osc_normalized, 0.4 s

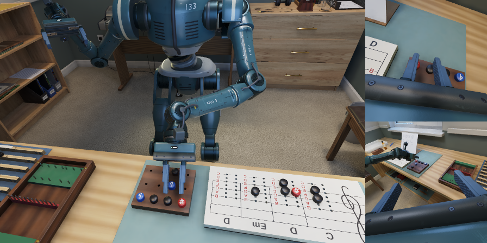R 294 -360 1099, 75 59 -31, 64 -76 10, 110. L 677 77 847, 81 6 -58, 7 -100 0, 30. Base. Camera 1001 184 1349, -76 -16 -63, -16 99 -6

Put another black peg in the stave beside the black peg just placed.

[0.000, 0.000, 0.000, 0.000, 0.000, 0.000, -1.00, 0.028, -0.108, -0.094, 0.001, 0.001, -0.009, 0.45, 0.000, 0.000, 0.000]
